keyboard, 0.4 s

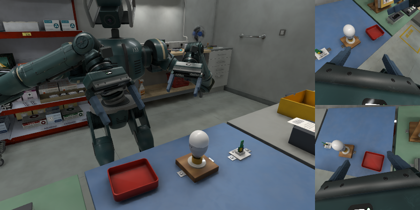R -89 209 444, 50 76 -43, -64 -1 -76, 110. L 91 224 661, -31 63 -71, -93 -4 38, 94. Base. Camera 431, 0 39 92, 100 0 0

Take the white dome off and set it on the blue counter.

L> d21 f22 s80 i3 q16 l1 x8
